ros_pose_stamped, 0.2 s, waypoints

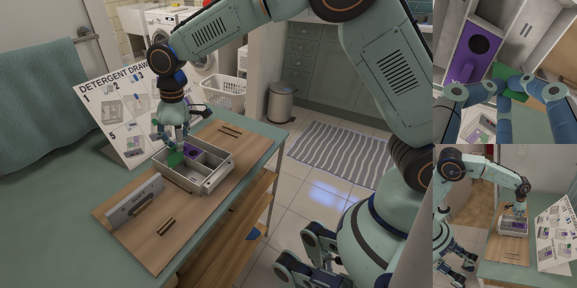R 455 304 915, 1 9 -100, -19 98 8, 6, tips 0 -8 145, 11 5 146, -11 5 145. Base. Camera -15 532 1327, 60 -48 -63, -65 -76 -5
pose: {position: {x: 0.4548, y: 0.3044, z: 0.9146}, orientation: {x: -0.095, y: 0.995, z: 0.042, w: 0.009}}
gripper: {position: 0.0061}
thumb: {thumb_x: 0.0000, thumb_y: -0.0084, thumb_z: 0.1449}
index: {index_x: 0.0110, index_y: 0.0054, index_z: 0.1457}
middle: {middle_x: -0.0113, middle_y: 0.0054, middle_z: 0.1455}
base: {forward: 0.0000, left: 0.0000, turn_left: 0.000}

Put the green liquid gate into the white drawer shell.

pose: {position: {x: 0.4549, y: 0.3045, z: 0.9085}, orientation: {x: -0.095, y: 0.995, z: 0.042, w: 0.009}}
gripper: {position: 0.0000}
thumb: {thumb_x: 0.0000, thumb_y: -0.0073, thumb_z: 0.1445}
index: {index_x: -0.0059, index_y: 0.0040, index_z: 0.1376}
middle: {middle_x: 0.0057, middle_y: 0.0032, middle_z: 0.1365}
base: {forward: -0.0001, left: 0.0000, turn_left: 0.000}
